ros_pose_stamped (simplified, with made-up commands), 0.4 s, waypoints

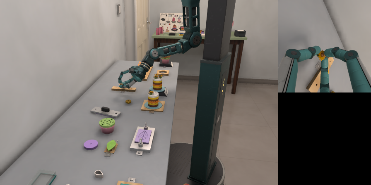R 327 285 83, 77 34 -55, 60 -68 42, 15, tips 0 -19 152, 7 4 147, -17 10 152. Base. Camera -411 1268 560, 49 -78 -40, -85 -53 -1
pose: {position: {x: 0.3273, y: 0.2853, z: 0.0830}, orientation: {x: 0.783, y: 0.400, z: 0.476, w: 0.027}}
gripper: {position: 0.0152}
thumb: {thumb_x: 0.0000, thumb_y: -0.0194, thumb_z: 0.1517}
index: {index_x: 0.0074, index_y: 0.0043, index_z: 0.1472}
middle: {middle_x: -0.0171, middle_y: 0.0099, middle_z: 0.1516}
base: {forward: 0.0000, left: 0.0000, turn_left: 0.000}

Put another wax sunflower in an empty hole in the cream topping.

pose: {position: {x: 0.2664, y: 0.3163, z: 0.1067}, orientation: {x: 0.678, y: 0.560, z: 0.470, w: -0.076}}
gripper: {position: 0.0003}
thumb: {thumb_x: 0.0000, thumb_y: -0.0126, thumb_z: 0.1484}
index: {index_x: 0.0072, index_y: 0.0040, index_z: 0.1470}
middle: {middle_x: -0.0091, middle_y: 0.0039, middle_z: 0.1476}
base: {forward: -0.0001, left: 0.0000, turn_left: 0.000}
